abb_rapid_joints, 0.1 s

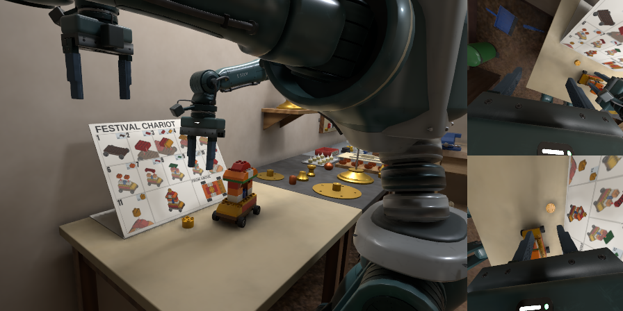R joints 95 2 -104 84 -80 71 -22, 419 89 169, -4 11 -99, 98 20 -2, 46. L joints 106 65 -86 104 -79 106 51, 423 332 345, 1 0 -100, 19 -98 0, 88. Torso joints 424. Base. Camera -106 585 346, 63 -75 -21, -76 -64 3
T_ROB_R: MoveAbsJ [95.1,1.7,-104.1,83.7,-79.9,71.0,-21.9], vmax, fine, tool0;
T_ROB_R: g_MoveTo 46.3;
T_ROB_L: MoveAbsJ [106.4,65.4,-85.9,103.9,-78.9,106.4,51.5], vmax, fine, tool0;
T_ROB_L: g_MoveTo 88.4;
Set_torso [424.3];
Set_base [0.0,0.0,0.0];

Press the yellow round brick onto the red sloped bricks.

T_ROB_R: MoveAbsJ [88.4,-2.7,-106.1,75.8,-83.0,65.8,-25.1], vmax, fine, tool0;
T_ROB_L: MoveAbsJ [106.4,65.3,-85.9,103.9,-78.8,106.4,51.6], vmax, fine, tool0;
Set_base [-0.1,0.0,0.0];
